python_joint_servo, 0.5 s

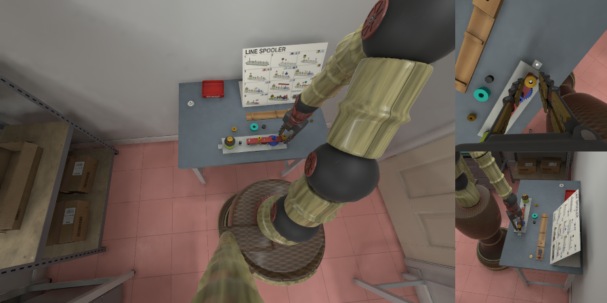R joints 17 21 13 128 0 18 -144, 419 -116 73, 0 0 -100, -79 -61 0, 35. Torso joints 230. Camera 32 188 895, 36 -1 -93, -4 -100 0
arm.servo_j([0.293, 0.359, 0.232, 2.242, 0.003, 0.306, -2.521])
arm.gripper.move(0.035)
torso.move(0.230)

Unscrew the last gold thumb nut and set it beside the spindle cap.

arm.servo_j([0.296, 0.345, 0.255, 2.227, 0.008, 0.314, -1.350])
